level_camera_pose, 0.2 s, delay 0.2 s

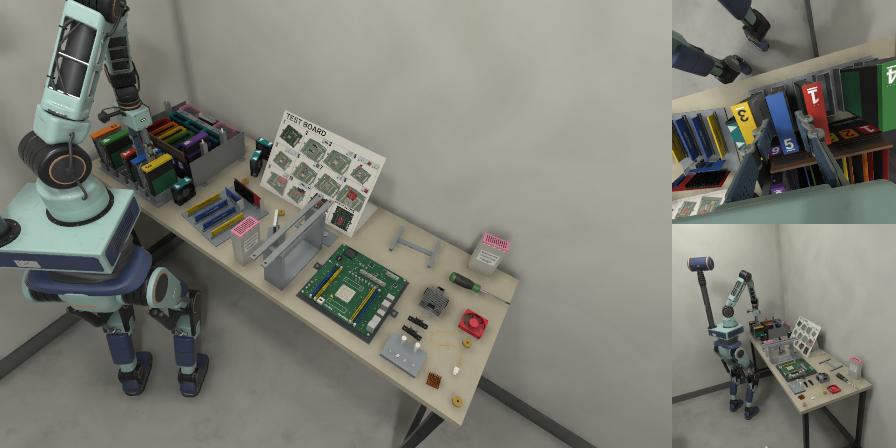R -559 851 1047, -1 100 -1, -83 0 56, 41. Base. Camera 1009, 8 73 68, 99 -11 0
R360713512499600499417500556041 B500500500

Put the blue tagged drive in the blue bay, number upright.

R360714512499600500417500556041
